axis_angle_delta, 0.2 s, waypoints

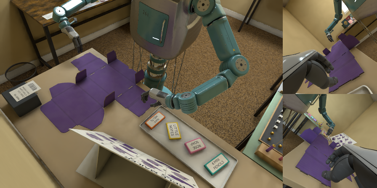R 429 -290 60, 7 36 -93, 17 91 37, 22, tips 15 28 125, 21 65 125, 4 65 125. L 433 262 60, 6 -37 -93, -15 91 -38, 22, tips 15 -28 124, 21 -65 125, 4 -65 125. Base. Camera 924 574 790, -52 -39 -76, -66 74 8

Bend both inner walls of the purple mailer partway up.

right position: 0.0 0.0 -0.1; rotation: -0.63 0.60 0.50 0.2; thumb: 0.0 0.0 0.0; middle: 0.0 -0.1 0.0
left position: 0.1 0.0 -0.2; rotation: 0.77 0.54 -0.35 0.2; gripper: 2.3; thumb: 0.0 0.0 0.0; index: 0.0 0.0 0.0
base: 0.0 0.0 0.0
